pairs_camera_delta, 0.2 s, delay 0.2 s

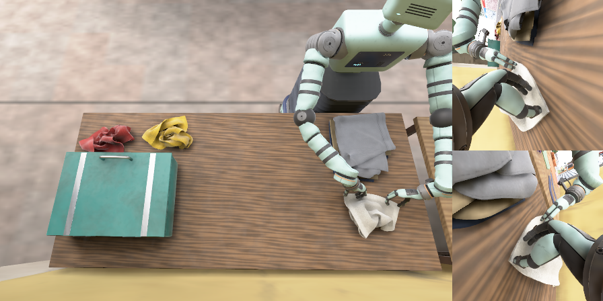R 570 201 1106, 0 63 78, 100 4 -3, 36, tips 13 15 105, 18 64 105, 3 64 105. L 750 237 1091, -13 74 66, 96 26 -10, 36, tips 13 -15 104, 18 -64 105, 3 -64 105. Base. Camera 1135, -1 -33 -94

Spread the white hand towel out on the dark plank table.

R: position x=+0 y=+1 z=+1 grip=+1 thumb thumb_x=+0 thumb_y=+0 thumb_z=+0 index index_x=+0 index_y=+0 index_z=+0 middle middle_x=+0 middle_y=+0 middle_z=+0 | L: position x=+0 y=+1 z=+1 grip=+1 thumb thumb_x=+0 thumb_y=+0 thumb_z=+0 index index_x=+0 index_y=+0 index_z=+1 middle middle_x=+0 middle_y=+0 middle_z=+0 | base forward=+0 left=+0 turn_left=+0.0
